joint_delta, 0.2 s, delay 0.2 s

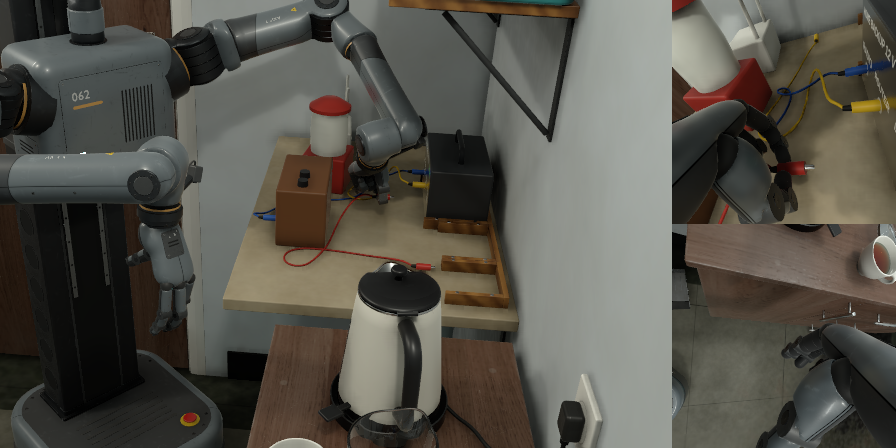R joints 72 63 -61 93 -97 97 -144, 503 -170 105, -55 -18 -82, 83 4 -56, 96, tips 17 -13 122, 29 106 124, 6 107 124, -18 107 121. L joints 96 87 -117 96 -87 98 5, 419 444 37, 12 24 -96, 94 -35 3, 0, tips 17 -33 107, 25 -55 109, 6 -45 63, -14 -43 56. Torso joints 578. Base. Camera 1423 -712 798, -61 63 -48, 70 72 5

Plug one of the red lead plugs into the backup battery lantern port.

R500501500501500500500500t500500500i500500500m500500500r500500500 L488455502411477506454501t502492497i499509494m500500500r500500501 B500500500
